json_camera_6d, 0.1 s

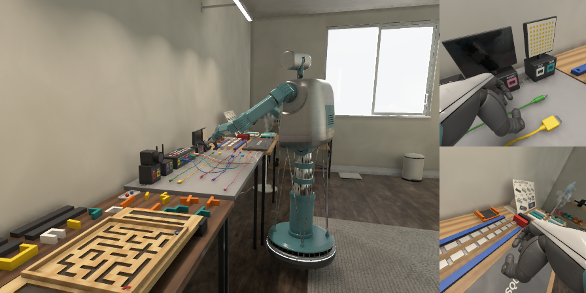R 272 -179 2410, -42 90 14, -6 -18 98, 9, tips 18 30 106, 18 64 108, 6 43 74. L -60 28 2108, 14 77 62, 96 5 -28, 13, tips 17 -27 107, 17 -67 108, 6 -44 74. Base. Camera 436, 0 -98 -18
{"right": {"position": [0.272, -0.179, 2.410], "rotation": [-0.905, -0.405, -0.131, -0.063, -0.178, 0.982], "gripper": 0.009, "thumb": [0.018, 0.030, 0.106], "index": [0.018, 0.064, 0.108], "middle": [0.006, 0.043, 0.074]}, "left": {"position": [-0.060, 0.028, 2.108], "rotation": [0.248, -0.633, 0.733, 0.958, 0.047, -0.283], "gripper": 0.013, "thumb": [0.017, -0.027, 0.107], "index": [0.017, -0.067, 0.108], "middle": [0.006, -0.044, 0.074]}, "base": [0.000, 0.000, 0.000]}

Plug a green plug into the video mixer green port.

{"right": {"position": [0.272, -0.179, 2.410], "rotation": [-0.905, -0.405, -0.131, -0.063, -0.178, 0.982], "gripper": 0.009, "thumb": [0.018, 0.030, 0.106], "index": [0.018, 0.064, 0.108], "middle": [0.006, 0.043, 0.074]}, "left": {"position": [-0.059, 0.034, 2.126], "rotation": [0.241, -0.668, 0.704, 0.958, 0.047, -0.283], "gripper": 0.013, "thumb": [0.017, -0.027, 0.106], "index": [0.018, -0.067, 0.108], "middle": [0.006, -0.043, 0.074]}, "base": [0.000, 0.000, 0.000]}
